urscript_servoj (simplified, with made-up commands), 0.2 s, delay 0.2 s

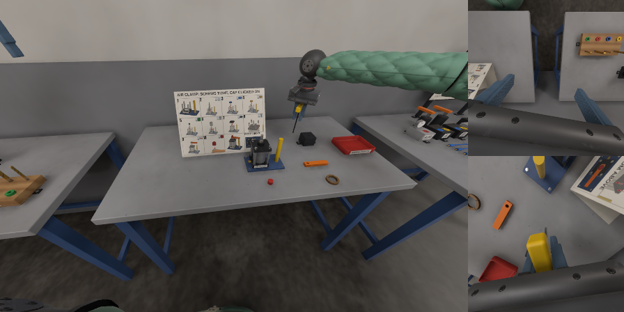R joints 109 43 -104 98 -77 87 -100, 812 -204 182, 1 -1 -100, 45 89 0, 17. L joints 12 121 2 100 123 -99 10, 546 656 448, 0 0 -100, 0 100 0, 110. Torso joints 574. Base. Camera 145 12 502, 76 8 -65, 10 -99 0
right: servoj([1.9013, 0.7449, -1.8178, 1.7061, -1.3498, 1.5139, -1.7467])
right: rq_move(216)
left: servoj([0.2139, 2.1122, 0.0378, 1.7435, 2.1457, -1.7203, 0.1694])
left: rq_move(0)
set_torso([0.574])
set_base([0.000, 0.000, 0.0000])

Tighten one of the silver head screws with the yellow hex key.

right: servoj([1.8844, 0.6782, -1.7350, 1.8185, -1.3359, 1.5406, -2.2810])
right: rq_move(253)
